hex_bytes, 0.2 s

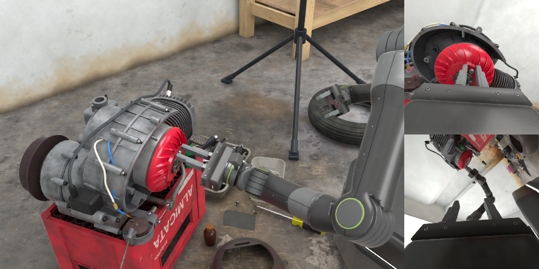R 391 802 1279, -63 -23 -74, 38 74 -56, 58. L -76 673 873, -90 -19 38, 43 -33 84, 19. Camera 1117, -2 58 82, 100 4 0

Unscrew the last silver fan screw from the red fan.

8008008008008008007857FB8268007FC7FCCFCBEC
